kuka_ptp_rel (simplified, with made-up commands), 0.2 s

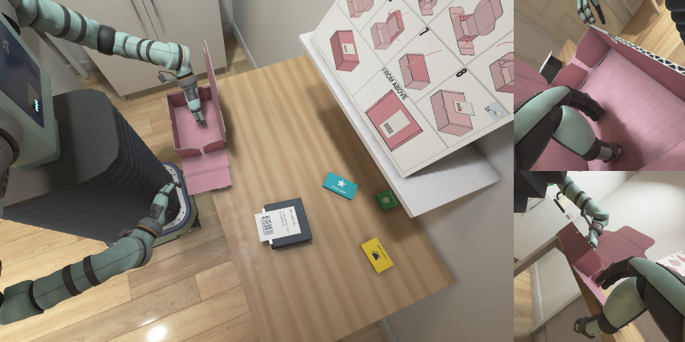R joints -33 35 0 121 122 -44 -85, 268 -238 769, 44 40 -80, 49 65 59, 56, tips 13 5 104, 18 73 105, 3 74 105. L joints 33 25 -37 98 81 -83 -23, 423 30 755, 11 -1 -99, 1 100 -1, 45, tips 13 -10 105, 18 -68 105, 3 -68 105. Torso joints 228. Base. Camera 418 -537 1506, 15 36 -92, 93 -36 1

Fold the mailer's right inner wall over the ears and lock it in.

R: PTP_REL {A1 -2.74, A2 -16.54, A3 3.72, A4 -6.65, A5 8.08, A6 -6.49, A7 -23.32}
R: GRIP(56.0)
L: PTP_REL {A1 0.05, A2 -0.03, A3 -0.02, A4 -0.04, A5 -0.01, A6 -0.02, A7 0.04}
L: GRIP(42.0)
L: SET_thumb({thumb_x 0.6, thumb_y -1.0, thumb_z -0.3})
